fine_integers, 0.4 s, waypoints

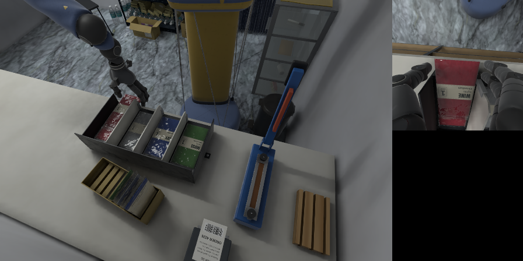R 476 -356 54, 2 -2 -100, 23 97 -1, 113, tips 0 -69 177, 15 67 178, -15 67 179. Base. Camera 1087 39 756, -53 -9 -84, -9 100 -5
47615,-35627,5436,3657,30993,-232,11322,0,-6885,17670,1517,6690,17820,-1517,6683,17857,0,0,0

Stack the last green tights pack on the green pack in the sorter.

42634,-35083,5765,3843,31069,-91,11381,0,-6956,17666,1517,6715,17806,-1517,6726,17852,1,5,-1
